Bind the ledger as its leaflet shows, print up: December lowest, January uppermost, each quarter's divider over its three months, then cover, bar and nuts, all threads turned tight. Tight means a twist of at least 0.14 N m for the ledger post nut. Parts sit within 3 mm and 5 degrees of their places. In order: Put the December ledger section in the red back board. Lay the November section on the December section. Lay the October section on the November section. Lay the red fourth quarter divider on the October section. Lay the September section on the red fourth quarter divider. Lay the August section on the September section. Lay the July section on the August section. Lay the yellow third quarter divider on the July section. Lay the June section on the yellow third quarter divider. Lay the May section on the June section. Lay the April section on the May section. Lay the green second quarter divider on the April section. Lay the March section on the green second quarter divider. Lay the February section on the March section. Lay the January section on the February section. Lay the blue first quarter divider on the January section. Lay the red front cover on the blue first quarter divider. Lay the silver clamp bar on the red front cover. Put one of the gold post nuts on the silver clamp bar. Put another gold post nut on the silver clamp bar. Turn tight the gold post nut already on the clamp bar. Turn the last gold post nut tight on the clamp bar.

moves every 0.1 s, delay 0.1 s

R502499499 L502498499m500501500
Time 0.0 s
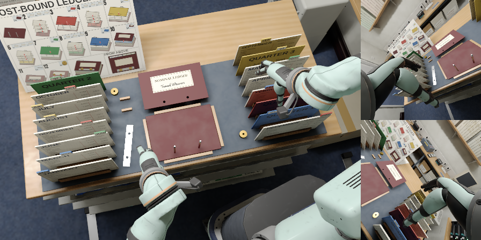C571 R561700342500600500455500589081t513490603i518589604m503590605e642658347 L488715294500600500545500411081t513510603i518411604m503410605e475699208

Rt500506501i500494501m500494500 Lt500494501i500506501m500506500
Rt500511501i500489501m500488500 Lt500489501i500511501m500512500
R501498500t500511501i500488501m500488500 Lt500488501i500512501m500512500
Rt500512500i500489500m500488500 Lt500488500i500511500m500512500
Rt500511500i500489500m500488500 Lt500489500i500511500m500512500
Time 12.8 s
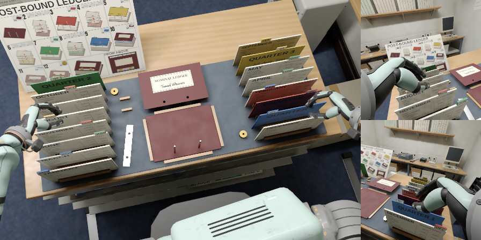C571 R594721336438578501488489599013t513526605i518552605m503552605e658704248 L423721330557578526529511405013t513473605i518448605m504448605e397705224

hold
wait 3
R499499500
hold
hold
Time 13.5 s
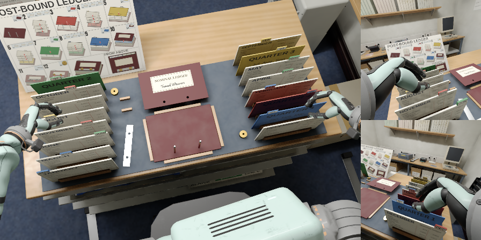C571 R594721336438578501487489599013t513526605i518552605m503552605e658704249 L423721330557578526529511405013t513473605i518448605m504448605e397705224

hold
R500507500
R500517500
R500523499
R500526499
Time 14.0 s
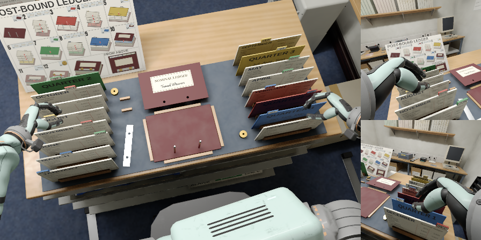C571 R593725336438578501487489599013t513526605i518552605m503552605e657706248 L423721330557578526529511405013t513473605i518448605m504448605e397705224

R500523499
R500518499
R500516500
R501517500e492513497
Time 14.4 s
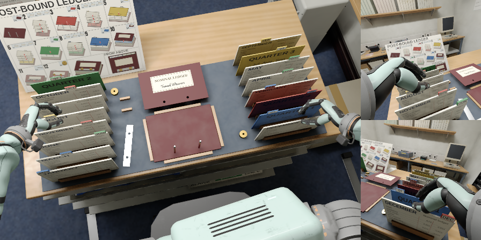C571 R593736336438578501487489599013t513526605i518552605m503552605e654712246 L423721330557578526529511405013t513473605i518448605m504448605e397705224

R500515499
R500512498
R501510498
R501508498
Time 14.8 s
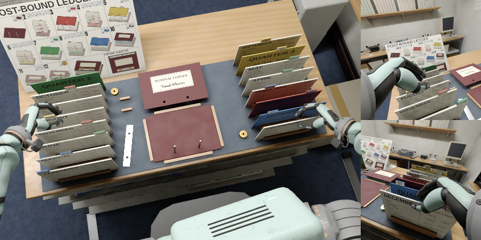C571 R593743336438578501487489599013t513526605i518552605m503552605e651717245 L423721330557578526529511405013t513473605i518448605m504448605e398705224

R501506497
R501503497
hold
hold
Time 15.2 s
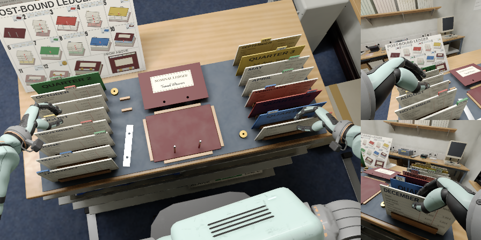C571 R594746335438578501487489599013t513526605i518552605m503552605e650718243 L423721330557578526529511405013t513473605i518448605m504448605e398705224

R500499500
hold
Rt500507499
Rt502516494
Rt502516494
Rt503516493
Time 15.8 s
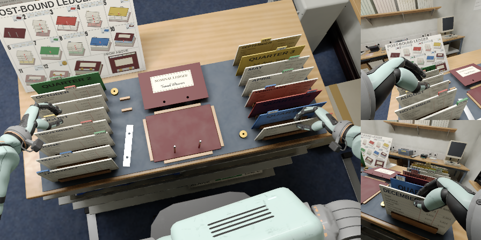C571 R594747335438578501487489599003t514536602i518552605m503552605e650718243 L423721330557578526529511405013t513473605i518448605m504448605e398705224

Rt503515491
Rt503514491i500498500m500498500
Rt503514491i500495500m500496500
Rt503514490m500495499
